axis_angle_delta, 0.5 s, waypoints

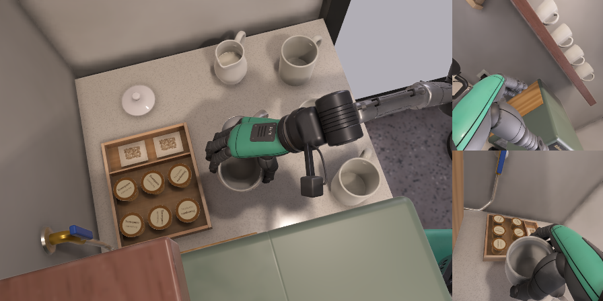R 504 -556 172, 25 8 -96, 71 -69 13, 79, tips 15 1 124, 21 93 125, 4 96 125, -13 91 122, -27 89 109. L 468 115 489, 11 -99 -2, -99 -11 1, 96, tips 15 12 123, 21 -106 124, 4 -106 125, -13 -107 122, -28 -104 102. Camera 598 -382 889, -12 -29 -95, -86 51 -5

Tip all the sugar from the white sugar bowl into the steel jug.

right position: 1.8 4.6 -7.0; rotation: 0.81 -0.51 -0.29 20.4; gripper: 6.4; thumb: 0.1 3.6 -0.3; index: -0.1 -2.1 0.0; middle: 0.1 -1.2 0.0; ring: 0.1 -0.5 0.0; little: 0.0 0.2 0.0
left position: 0.0 0.0 0.0
